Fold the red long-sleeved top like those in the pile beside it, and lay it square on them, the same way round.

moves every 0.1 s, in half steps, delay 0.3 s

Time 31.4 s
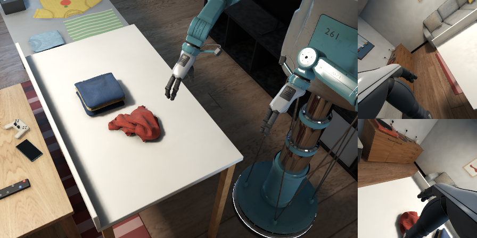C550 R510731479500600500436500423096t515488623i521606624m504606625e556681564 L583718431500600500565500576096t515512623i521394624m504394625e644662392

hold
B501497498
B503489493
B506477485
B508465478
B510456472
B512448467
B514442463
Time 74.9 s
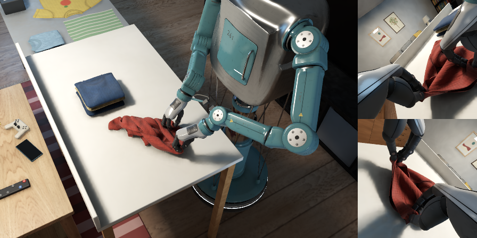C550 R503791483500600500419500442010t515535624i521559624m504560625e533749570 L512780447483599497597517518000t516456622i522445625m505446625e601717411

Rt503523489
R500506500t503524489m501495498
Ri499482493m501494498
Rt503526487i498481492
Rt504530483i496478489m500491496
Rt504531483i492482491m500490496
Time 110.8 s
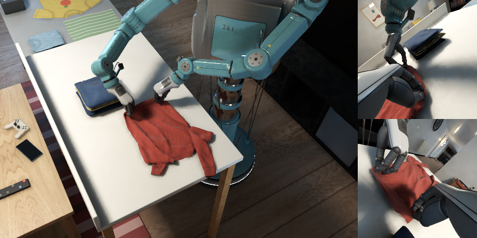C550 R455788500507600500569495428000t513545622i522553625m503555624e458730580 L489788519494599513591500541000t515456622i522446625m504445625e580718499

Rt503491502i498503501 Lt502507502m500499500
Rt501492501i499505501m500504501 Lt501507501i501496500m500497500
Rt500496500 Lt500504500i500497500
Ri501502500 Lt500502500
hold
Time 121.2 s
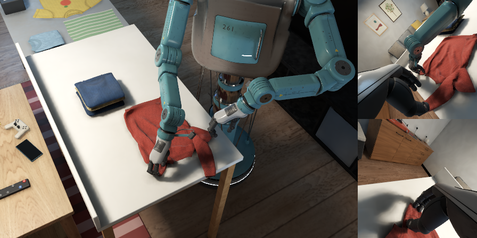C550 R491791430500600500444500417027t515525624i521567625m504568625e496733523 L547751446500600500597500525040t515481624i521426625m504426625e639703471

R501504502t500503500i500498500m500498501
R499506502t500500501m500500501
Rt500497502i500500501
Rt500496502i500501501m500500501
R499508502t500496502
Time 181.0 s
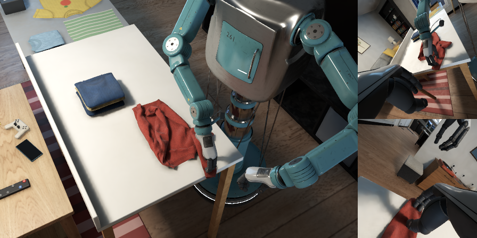C550 R538790437500600500522500402031t515524624i521570626m504570625e505723525 L569756391500600500591500460024t515472624i521434626m504434626e646694418

R499506502t501502500m500499500
Rt501504500i500497500m500498500
Rt501507499i500495499
Rt501518496i499488497m500495499
Rt502526491i499483494m500492497
Rm500492497
R500504500t501511496i500493498m500494499
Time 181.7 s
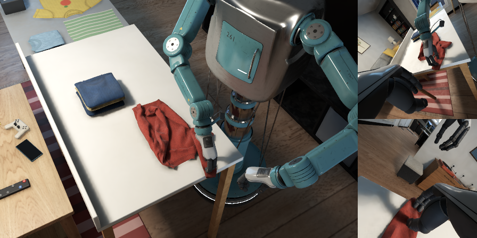C550 R538791437500600500522500402026t515526624i521567625m504568625e506723525 L569756391500600500591500460024t515472624i521434626m504434626e646694418

R500504500t501504499i500496500m500498501
R500504500t500501500i500498500m500501501
R500506500t500499501i500499500m500501501
Rt500497502i500500501
Rt500497502i500501502m500501502
Rt500496502i500503502m500502502
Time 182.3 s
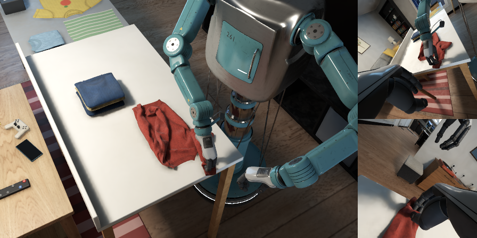C550 R538791437500600500522500402002t516541621i521556623m504560623e506723525 L569756391500600500591500459024t515472624i521434626m504434626e646694418

Rt500494502i500505502
Rt500493502i500506502
R499506502t500495501i501504501m500500501
Rt500500501i500501500m500501501
R498506501t500505499i500497499m500499500
Rt501510497i500495498m500499499
Rt501512496i500493498m500497499
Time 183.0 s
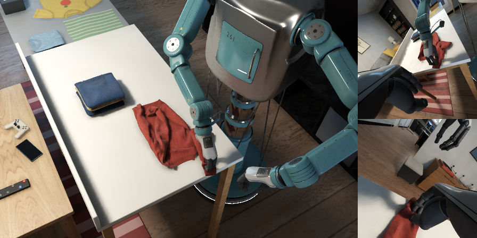C550 R538791437500600500522500402008t515536623i521558625m504560624e506723525 L569756391500600500591500460024t515472624i521434626m504434626e646694418

Rt502517493i499490496m500495498
Rt503521490i499486494m500494498
Rt504529484i499480490m500492496
Rt505530484i499479490m500492497
R499506502t505530483
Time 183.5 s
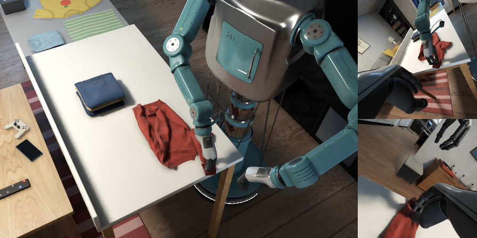C550 R538791437500600500522500402000t515541622i520555624m504557623e506723525 L569756391500600500591500459024t515472624i521434626m504434626e646694418

Rt505531483i499478490m501493497
Ri498477489m501492496
Rt505531482
Rt505532482
Ri498477488m501492496
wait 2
R499494504m500491496
R500480508
R497466510
R496460514i498476488
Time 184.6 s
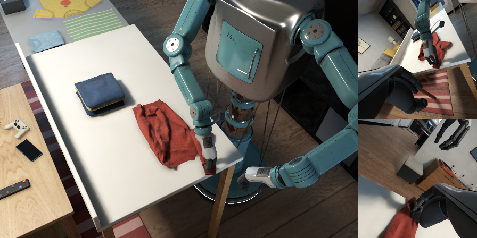C550 R538791437500600500522500402000t516542622i521555624m505554623e506723525 L569756391500600500591500460024t515472624i521434626m504434626e646694418

R498458516t505533482
R498456516
R495454517
R496454522t505533481i498475487m501491495
R497454526
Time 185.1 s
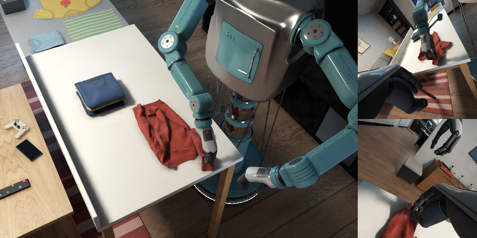C550 R537783440500600500522500402000t515542623i521555625m504554623e500722528 L569756391500600500591500459024t515472624i521434626m504434626e646694418

R496452530498500499500
R497450534e465484522
R496452538498500499500i497476488e465482524
R497452543498500499500
R496452545499500498500
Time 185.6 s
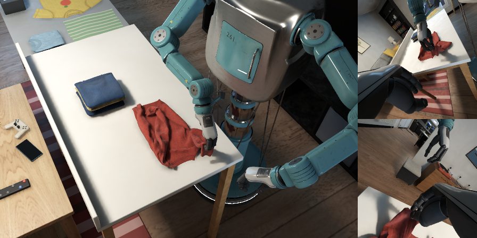C550 R536770446500600499522499402000t516543623i522555625m505554623e492719532 L569756391500600500591500460024t515472624i521434626m504434626e646694418

R495454548499500498500i498475487m500490495
R495456550498500499500
R495462550
R493466550498500499500t505534481
R491472549498498499500
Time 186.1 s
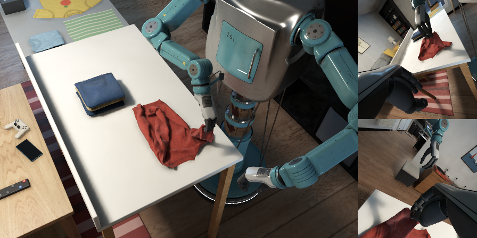C550 R535757458501600497522497402000t516543623i521554625m505554623e483715540 L569756391500600500591500460024t515472624i521434626m504434626e646694418

R490476551
R491480549500496500500
R489482547
R489484547502496501500
R490488545
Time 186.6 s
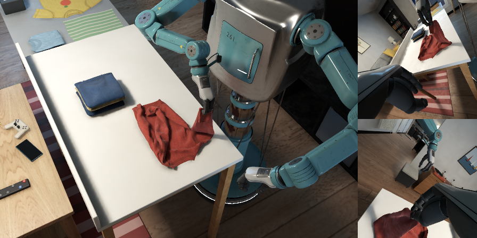C550 R533748471501600495523495403000t515543623i521555625m505554624e477713550 L569756391500600500591500460024t515472624i521434626m504434626e646694418

R489490542502496499500
R489492541e483484539
R490494537500498500500
R492496531500498500500
R495498519
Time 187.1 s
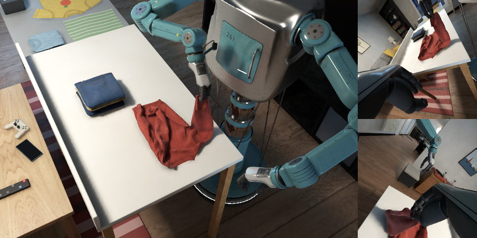C550 R530744484501600495526495404000t515543623i521555625m505554624e472710560 L569756391500600500591500460024t515472624i521434626m504434626e646694418

hold
hold
hold
hold
R494494498500504500500 L494502513500498500500
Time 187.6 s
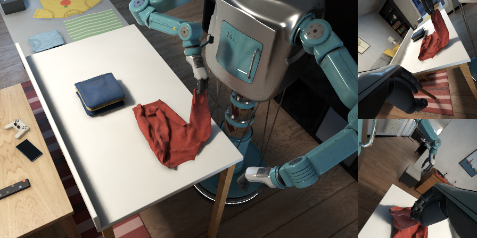C550 R528743490502600495527495404000t515543623i521555625m505554624e470708567 L569756391500600500591500460024t515472624i521434626m504434626e646694418

R486490496498506499500 L487506524500496500500
R483488495498508499500 L485508531500496500500
R482488497498510499500 L482510535500494500500
R482486497498510501500 L481510538500492500500
R481486495498512501500 L478512542500492500500
R479486494496512499500 L477512546500494500500
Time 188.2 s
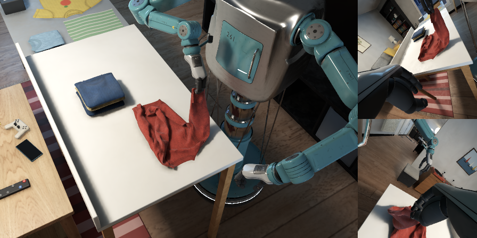C550 R527742490502600495524494403000t515543623i521555625m505554624e469707568 L567757394500600500592500461024t515472624i521434626m504434626e647694418

R477486494496512499500 L474512549500492500500
R477488494496514499500 L474512551500492500500
R477488494496514501500 L473514553500492500500
R477490494498514501500 L473514553500490500500
R477492492498514501500 L473514555500490500500e488504497
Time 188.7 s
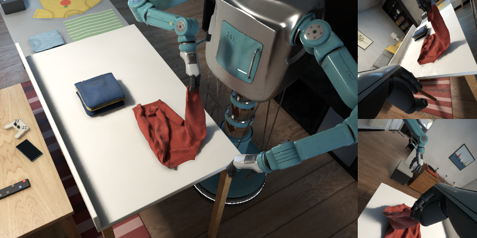C550 R521738488501600492513492401000t515543623i521555625m505554624e468706570 L560760406500600500595500468024t515472624i521434626m504434626e647695419

R477494492496516501500 L473514555500490500500
R479494492496516499500 L471512554500490500500
R481494493496514499500 L473514555500490500500
R481494493498514501500 L473514555500492500500
R481496493498514501500 L476514551500492500500
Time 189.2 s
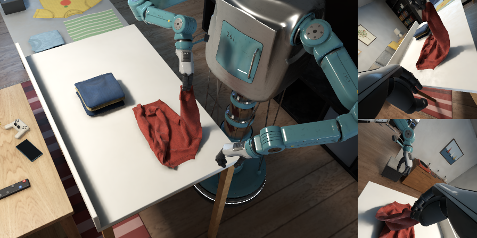C550 R514736486499599488500488401000t515543623i521555625m505554624e468705571 L553764421500600500597499476024t515472624i521434626m504434626e645697419

R481496493496512501500 L474512549500490500500
R485498494496512501500 L477510546500490500500
R485498494498512501500 L478510544499492502500
R487498494498512499500 L479510540500494500500
R489498495498510499500 L482510537500494500500
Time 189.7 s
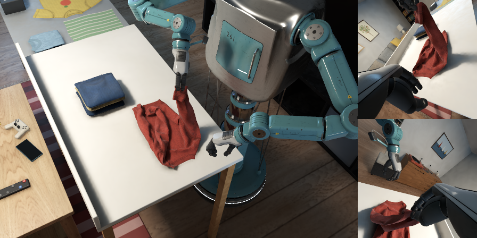C550 R509734484498599485487485402000t515543623i521555625m505554624e468706571 L546767435501600500599499485024t515472624i521434626m504434626e639703419

R491500495498508499500 L483508533500494500500
R491500495498506501500 L486508529500496500500
L491504516
R498500499500502500500
hold
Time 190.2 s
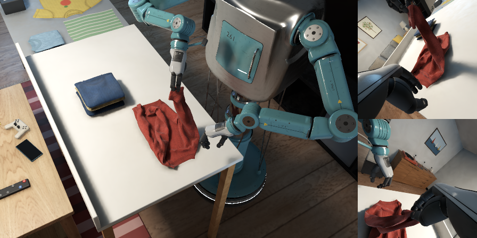C550 R506734483497599484478483404000t515543623i521555625m505554624e469707570 L541770444500600499600500491024t515472624i521434626m504434626e633711420

hold
L500500500
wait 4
L489506510
L479512517500502500500
L473518522500506500500
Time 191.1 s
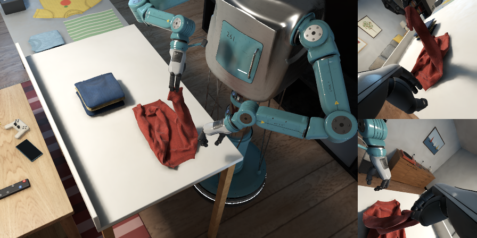C550 R505734482496598483476483405000t515543623i521555625m505554624e469707570 L539770447500600499600500492024t515472624i521434626m504434626e631712421

L471522523502506501500
L470526525502506501500
L471530523500506500500
L474534518499506502500
L479538515499504502500
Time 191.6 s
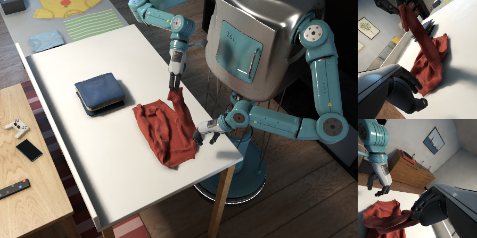C550 R505734482496598483476483405000t515543623i521555625m505554624e469707570 L534774451500600500599500489024t515472624i521434626m504434626e625716422

L484540512
L485538510500502500500
L490536508
L493532504e490508506
L498518501
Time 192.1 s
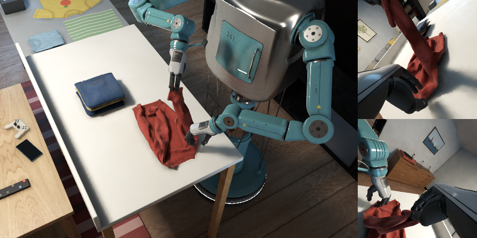C550 R505734482496598483476483405000t515543623i521555625m505554624e469707570 L528783456500600500599500485024t515472624i521434626m504434626e618722426

hold
L500500500
hold
hold
L500502500
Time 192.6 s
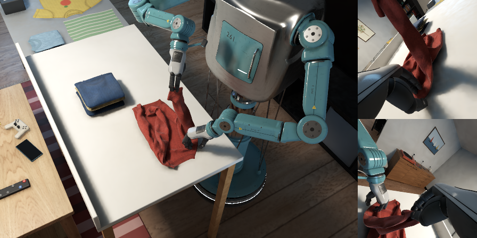C550 R505734482496598483476483405000t515543623i521555625m505554624e469707570 L526790457500600500599500484024t515472624i521434626m504434626e616725428

L500504500
L500504500
L500504500
L500506500
Lt500498500i500502500m500502500
L501506498t500496499i500503499
Lt500499500i500501500
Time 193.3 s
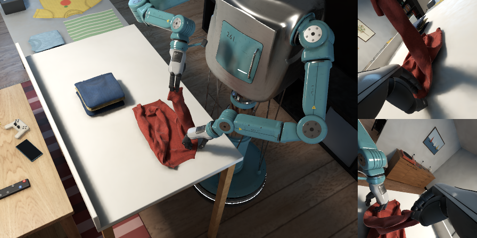C550 R505734482496598483476483405000t515543623i521555625m505554624e469707570 L526790457500600500599500484024t515472624i521434626m504434625e616725428

Lt500496499i500503499
Lt501487497i500508498m501504499
Lt500501500i500500501m500501500
Lt500498500i500501500m500502500
Lt501492497i499505498m500504499
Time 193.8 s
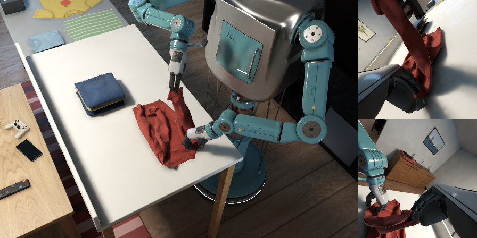C550 R505734482496598483476483405000t515543623i521555625m505554624e469707570 L526791457499600500599501484019t515470624i521436625m504436625e616725428

L502504501t502482494i499511496m500507498
Lt503476490i499515494m500509497
Lt502483493
L500504500t502485494i500511496
L500504500t501488495i500509497m501501500
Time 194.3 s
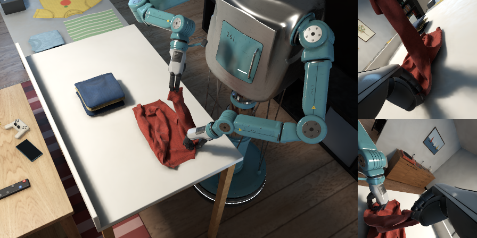C550 R505734482496598483476483405000t515543623i521555625m505554624e469707570 L526791457500600500599500484001t516458621i520444623m504441624e616725428

Lt500492498i500507499m500500501
Lt500494498i500506499
Lt500493498i500507499
L502504501t500491497i500507498m500502500
Lt501484493i499511495m501504498
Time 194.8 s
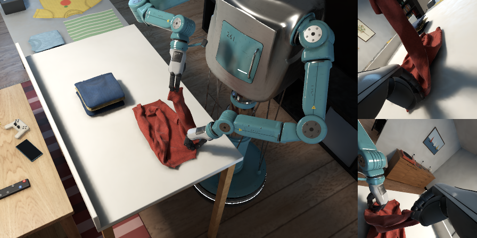C550 R505734482496598483476483405000t515543623i521555625m505554624e469707570 L526791457500600500599500484000t516458622i521444624m504445623e616725428

L502504501t502481492i499513495m501505498
Lt503471484i498520490m501508496
Lt504469483i499522489m500508496
Lm500508496
Lt503469482i497522489
Li499523489
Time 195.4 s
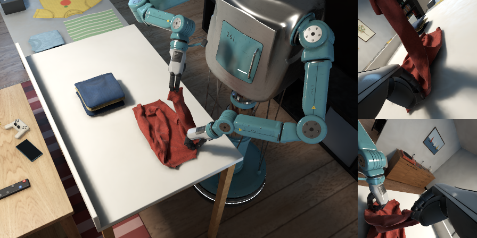C550 R505734482496598483476483405000t515543623i521555625m505554624e469707570 L526791457500600500599500484000t517458622i522444624m505448623e616725428

hold
Lt505469482
Li499524488m500508496
hold
Lt505468482
hold
Lm502506497
hold
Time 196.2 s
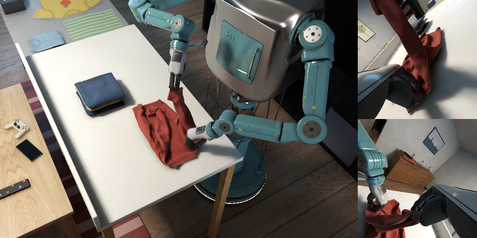C550 R505734482496598483476483405000t515543623i521555625m505554624e469707570 L526791457500600500599500484000t516457622i522444624m503451622e616725428

hold
hold
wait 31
R489500493500508500500
R477502486502514501500
R470504482502518499500e500496485
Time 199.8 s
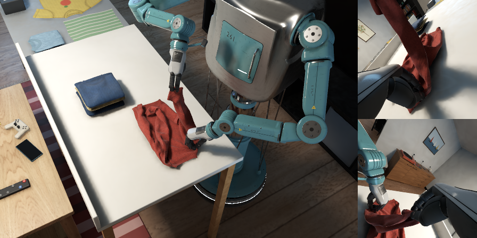C550 R505734482496598483476483405000t515543623i521555625m505554624e469707570 L526791457500600500599500484000t517457622i522444625m505450622e616725428

R466506480501520498500e500496485
R464510478500522500500
R463512478502524501500
R459514475502526501500
R459516475502528499500
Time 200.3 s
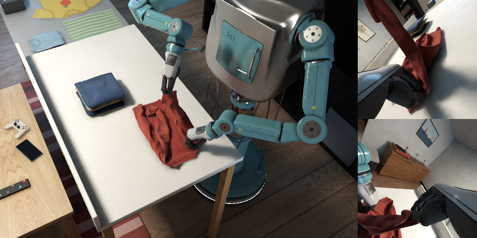C550 R498735478494599485462484409000t515543623i521555625m505554624e469707567 L526791457500600500599500484000t517457622i522444625m505450622e616725428

R459518476502528499500
R457520476502530499500
R457524474502530499500
R457530474502530499500
R457534476502530499500
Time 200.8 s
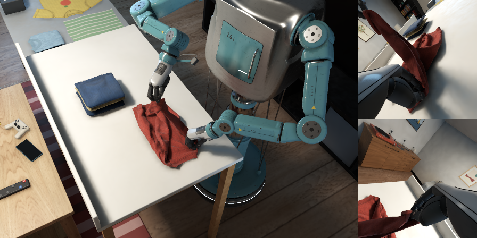C550 R487739472492599489441487420000t515543623i521555625m505554624e471709561 L526791457500600500599500484000t517457622i522444625m505450622e616725428

R460538479502530499500e514506473
R463538482501528498500
R467536483501528498500
R472538488501526498500
R476536489500526500500
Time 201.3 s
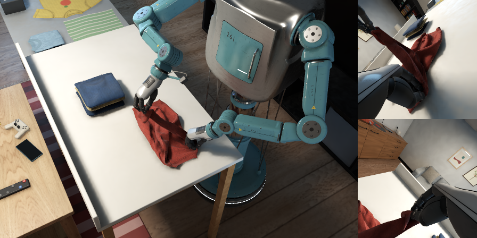C550 R476748466492599494421490440000t515543623i521555625m505554624e475712553 L526791457500600500599500484000t517457622i522444625m505450622e616725428

R479536492500524500500
R481534495500520500500
R484532500500518500500
R488528499500516500500
R494518500
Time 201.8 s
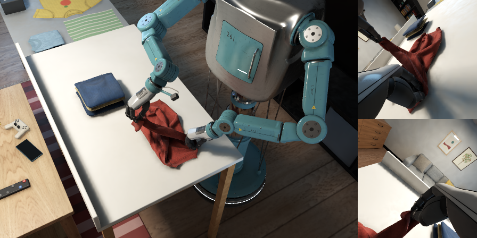C550 R470758463492600496409491460000t515543623i521555625m505554624e480715547 L526791457500600500599500484000t517457622i522444625m505450622e616725428

R498506499499504502500
hold
R500500500500500500500
hold
hold
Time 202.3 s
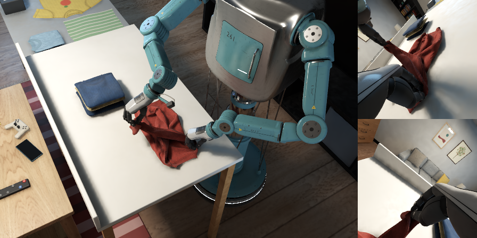C550 R467763463492600497406491468000t515543623i521555625m505554624e482717545 L526791457500600500599500484000t517457622i522444625m505450622e616725428

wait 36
R500500508500506500500
R501500519501510498500
R501500525501514498500
R501502527501516498500
R502504530501516498500
R502502530501518498500e495502511
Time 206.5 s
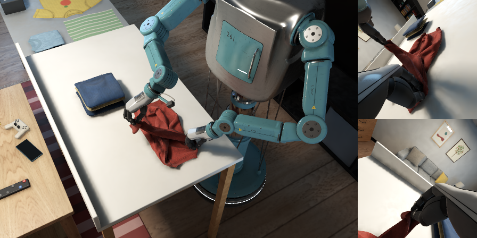C550 R467763465492600497404491472000t515543623i521555625m505554624e482718546 L526791457500600500599500484000t517457622i522444625m505450622e616725428

R504502532501520498500
R506504533501520498500
R507504535502520499500
R507504535502522499500
R509504536501524498500
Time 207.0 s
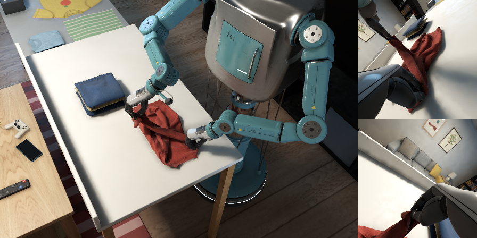C550 R468763472493600498401493485000t515543623i521555625m505554624e482719549 L526791457500600500599500484000t517457622i522444625m505450622e616725428

R511506536501524496500
R513506537501524496500
R513506535499524498500e490492508
R515508535499524498500e466456503
R517508536501526496500e459440497
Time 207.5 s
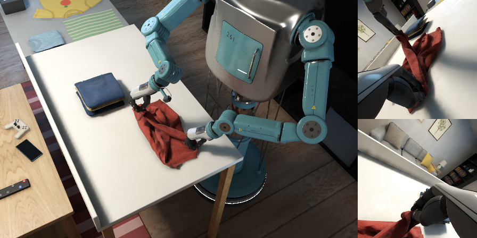C550 R471764482495600501400495508000t515543623i521555625m505554624e483723552 L526791457500600500599500484000t517457622i522444625m505450622e616725428

R517510536501526496500e468448496
R518510534501526496500e478462496
R518510532499526496500e485472496
R519512530499524496500e490480497
R522514527501524498500e495486495
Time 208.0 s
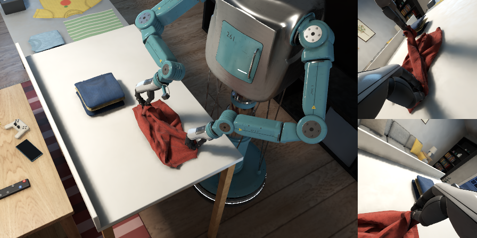C550 R475766492498600500405498530000t515543623i521555625m505554624e476714552 L526791457500600500599500484000t517457622i522444625m505450622e616725428

R523516523501524498500e501490490
R524520519501522498500e503498490
R520524518500520500500e506506493
R517528515502518501500e508514494
R516528510502516499500e512518495
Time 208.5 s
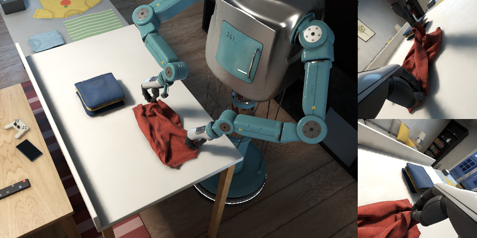C550 R480769499500600500413500549000t515543623i521555625m505554624e474709551 L526791457500600500599500484000t517457622i522444625m505450622e616725428

R515532500501512498500e515520492
R515534492500508500500
R516536486500504500500
R513532483500504500500
R509520488
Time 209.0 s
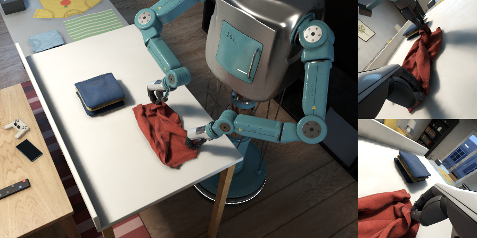C550 R485777503501600501423500564000t515543623i521554625m505554624e477712549 L526791457500600500599500484000t517457622i522444625m505450622e616725428

hold
hold
R498500499
hold
hold
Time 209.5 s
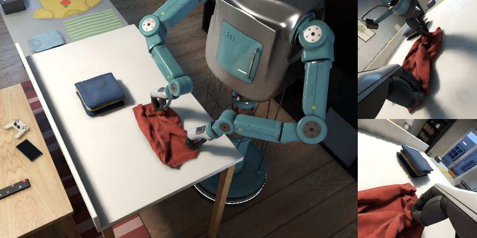C550 R488784500501600501425500566000t515543623i521554625m505554624e481716546 L526791457500600500599500484000t517457622i522444625m505450622e616725428

R500500500
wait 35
R493494502498498499500
R486486505498494499500
R482484505499492502500
R480486505499492502500
R479488503500492500500
R477492500500490500500
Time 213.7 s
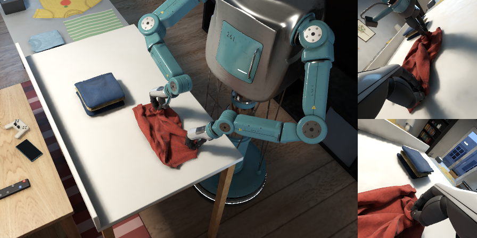C550 R487782500501600500423501564000t515543623i521554625m505554624e479715547 L526791457500600500599500484000t517457622i522444625m505450622e616725428

R481500495500490500500
R484506491500492500500
R484514490500492500500
R484520490499492502500
R488522491499494502500
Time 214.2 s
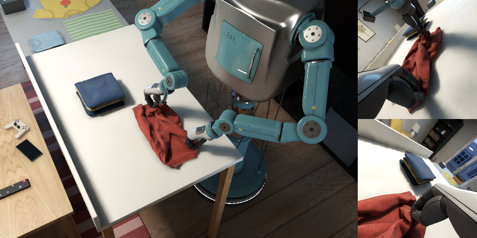C550 R481780500500600500418500557000t515543623i521554625m505554624e476712550 L526791457500600500599500484000t517457622i522444625m505450622e616725428

R490520491500496500500
R495512495
R499504498498498499500
Re496494499
R499500502500500500500
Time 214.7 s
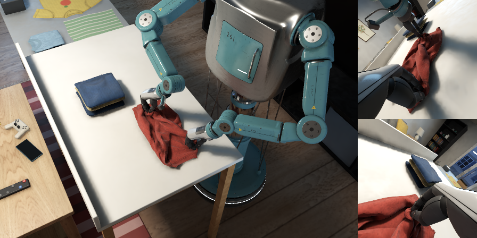C550 R478784498500600500415500552000t515543623i521554625m505554624e477713549 L526791457500600500599500484000t517457622i522444625m505450622e616725428

R500500500
hold
hold
hold
hold
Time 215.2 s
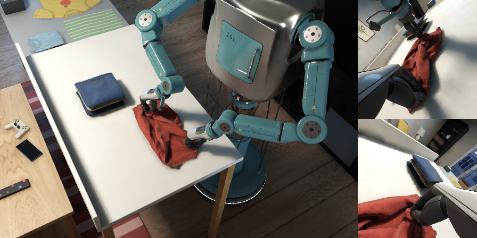C550 R478785498500600499414500552000t515543623i520555625m505554624e477712549 L526791457500600500599500484000t517457622i522444625m505450622e616725428

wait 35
Rt504526486i499480490m500492496
Rt502509496i500492496m499498499
Rt501493501i500504500m499505501
Rt501490501i501505500m499506501
Rt500489502i500506501m500506502
Rt500493501m500503501
Rt500498500i500501500m500500501
Rt500499500i500502500m500501500
Rt500499500m500502500
Rt500498500
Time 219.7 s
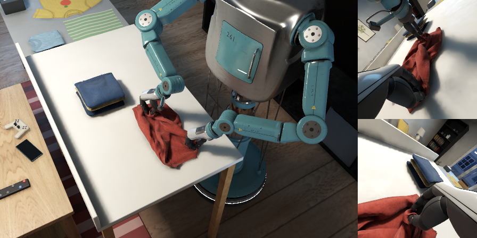C550 R478785498500600499414500552013t515532624i521561626m504561626e477712548 L526791457500600500599500484000t517457622i522444625m505450622e616725428

Rt500496500i500504500m500504500
Ri500503500
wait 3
R500498500
R499478498500494500500
R499454496500486500500
R499446496502482499500
